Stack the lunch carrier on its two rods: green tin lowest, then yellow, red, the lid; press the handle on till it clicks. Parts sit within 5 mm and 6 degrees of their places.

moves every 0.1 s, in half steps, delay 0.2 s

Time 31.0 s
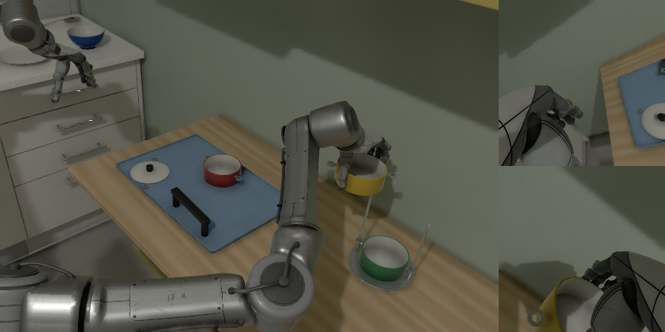C534 R575649470516598514575478563104t508486631i526612633m507613634r488610631e519642369 L393640534500600500455500411104t509510633i525388635m506387635r489387631e296607498

R556498456499540497500
R553498457498538499500
R548498461498534499500
R537500469498526499500
R524498479499518497500
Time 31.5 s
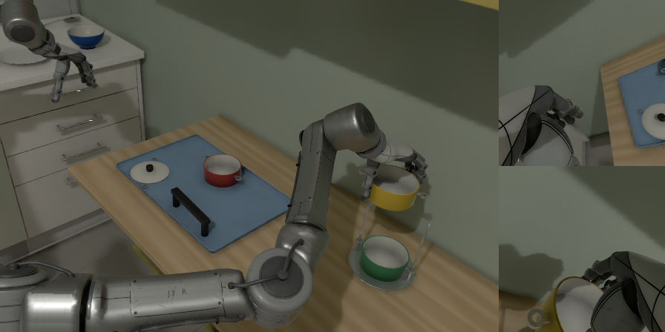C534 R590649458520598507592478533104t508486631i526612633m507613634r488610631e519641372 L393640534500600500455500411104t509510633i525388635m506387635r489387631e296607498

R509496489501510498500
hold
hold
R496496500498500499500
hold
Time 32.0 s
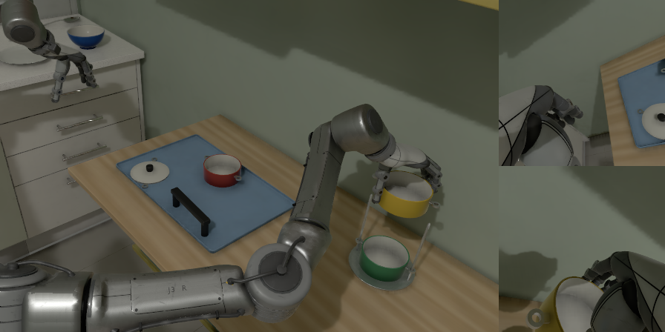C534 R595650455522597505595478522104t508486631i526612633m507613634r488610631e519641374 L393640534500600500455500411104t509510633i525388635m506387635r489387631e296607498

R497498498
R498512499
R498528499
R498542499501498498500
R498546496
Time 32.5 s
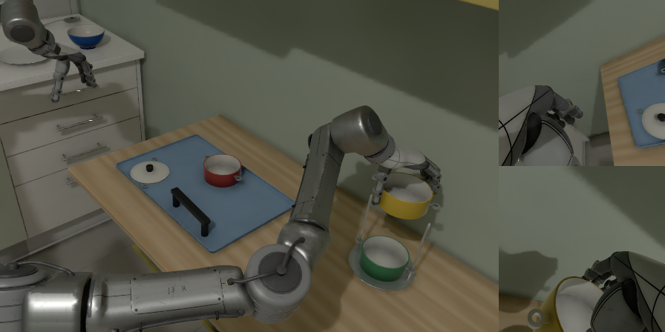C534 R595652455522597504595478523104t508486631i526612633m507613634r488610631e519641374 L393640534500600500455500411104t509510633i525388635m506387635r489387631e296607498

R498540496e501518491
R497528498
R496520500
R496516500
R496508500
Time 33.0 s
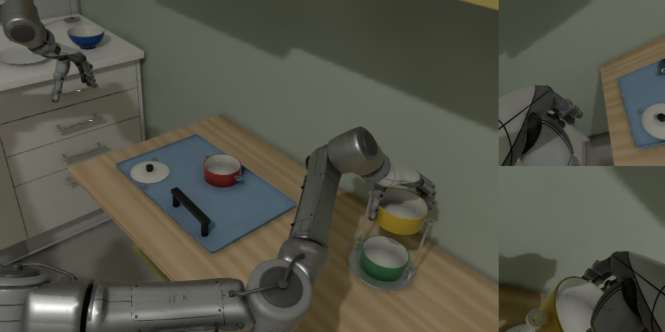C534 R595662454523597505594477523104t508486631i526612633m507613634r488610631e519646370 L393640534500600500455500411104t509510633i525388635m506387635r489387631e296607498

R497500498
R497496498
hold
R497498498
R497514498
R497536498
